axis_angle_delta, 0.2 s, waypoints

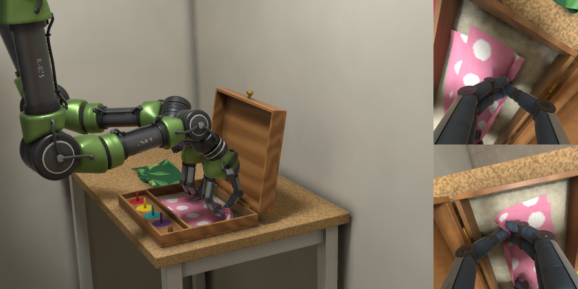R 504 -184 32, 0 -1 -100, -99 11 0, 0, tips 0 -5 141, 12 8 145, -12 8 144. L 504 -40 31, 0 0 -100, 93 36 0, 0, tips 0 4 141, 12 -6 144, -12 -7 144. Base. Camera -206 -1641 674, 42 87 -28, 90 -44 -4

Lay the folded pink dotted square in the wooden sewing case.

right position: 0.1 0.0 -0.2; rotation: -0.41 -0.91 -0.04 0.3; gripper: 1.5; thumb: 0.0 -1.5 0.4; index: 0.0 1.1 0.2; middle: 0.0 1.1 0.2
left position: 0.2 0.0 -0.3; rotation: -0.57 -0.82 0.11 0.3; gripper: 1.4; thumb: 0.0 1.6 0.4; index: 0.0 -1.2 0.2; middle: 0.0 -1.2 0.2
base: 0.0 0.0 0.0
